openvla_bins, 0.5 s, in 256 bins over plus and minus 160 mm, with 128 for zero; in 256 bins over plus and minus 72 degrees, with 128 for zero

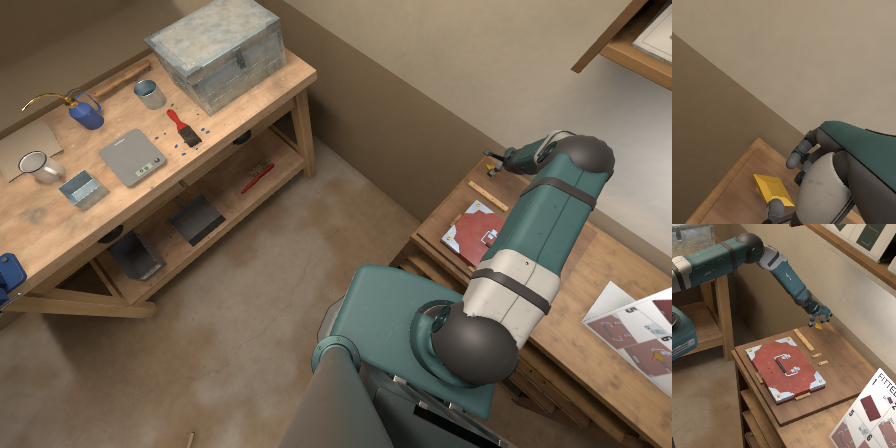R 591 -211 1004, -7 27 96, 70 -67 24, 25, tips 16 19 106, 17 74 107, 7 43 74. Camera 907, 0 -36 -93

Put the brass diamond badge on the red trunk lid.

127 133 141 129 128 128 68 128 128 128 128 128 128 128 128 128
